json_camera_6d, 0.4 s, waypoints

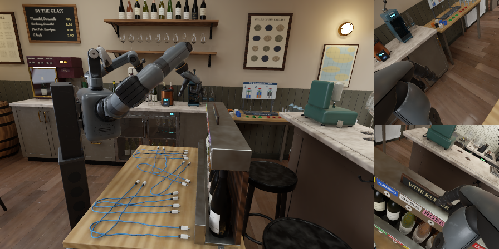R 24 -153 1026, -9 87 48, 100 8 5, 71, tips 17 -13 122, 29 105 124, 6 44 75, -13 40 67. L -294 -310 1516, 17 98 12, -44 18 -88, 71, tips 17 13 122, 29 -105 123, 6 -43 75, -13 -40 67. Base. Camera 636, 2 -96 -28
{"right": {"position": [0.024, -0.153, 1.026], "rotation": [-0.004, -0.486, 0.874, 0.996, 0.078, 0.048], "gripper": 0.071, "thumb": [0.017, -0.013, 0.122], "index": [0.029, 0.105, 0.124], "middle": [0.006, 0.044, 0.075], "ring": [-0.013, 0.040, 0.067]}, "left": {"position": [-0.294, -0.310, 1.516], "rotation": [0.880, -0.098, -0.465, -0.443, 0.182, -0.878], "gripper": 0.071, "thumb": [0.017, 0.013, 0.122], "index": [0.029, -0.105, 0.123], "middle": [0.006, -0.043, 0.075], "ring": [-0.013, -0.040, 0.067]}, "base": [0.000, 0.000, 0.000]}

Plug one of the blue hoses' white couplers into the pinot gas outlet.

{"right": {"position": [0.025, -0.153, 1.024], "rotation": [0.003, -0.492, 0.871, 0.997, 0.074, 0.038], "gripper": 0.071, "thumb": [0.017, -0.013, 0.122], "index": [0.029, 0.105, 0.123], "middle": [0.006, 0.044, 0.075], "ring": [-0.013, 0.040, 0.068]}, "left": {"position": [-0.292, -0.309, 1.514], "rotation": [0.880, -0.096, -0.465, -0.443, 0.184, -0.877], "gripper": 0.071, "thumb": [0.017, 0.013, 0.122], "index": [0.029, -0.105, 0.123], "middle": [0.006, -0.043, 0.075], "ring": [-0.013, -0.040, 0.067]}, "base": [0.000, 0.000, -0.146]}
